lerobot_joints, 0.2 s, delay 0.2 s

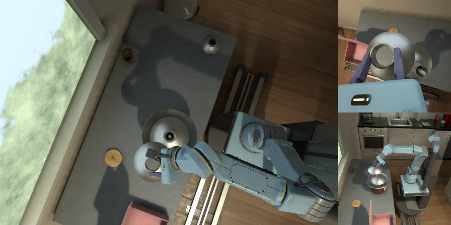R joints 78 -26 76 97 35 55 131, 519 224 1201, 70 26 -66, 36 -93 2, 50. Torso joints 412. Base. Camera 492 143 1950, 3 -10 -99, -94 -33 0
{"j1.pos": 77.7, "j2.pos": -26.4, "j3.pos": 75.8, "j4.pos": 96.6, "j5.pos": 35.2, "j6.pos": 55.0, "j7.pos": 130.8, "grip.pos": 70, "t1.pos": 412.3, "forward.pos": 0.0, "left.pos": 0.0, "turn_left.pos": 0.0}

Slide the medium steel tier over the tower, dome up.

{"j1.pos": 66.2, "j2.pos": -16.2, "j3.pos": 62.8, "j4.pos": 101.5, "j5.pos": 33.2, "j6.pos": 56.2, "j7.pos": 116.9, "grip.pos": 57, "t1.pos": 412.2, "forward.pos": 0.1, "left.pos": 0.2, "turn_left.pos": 0.0}
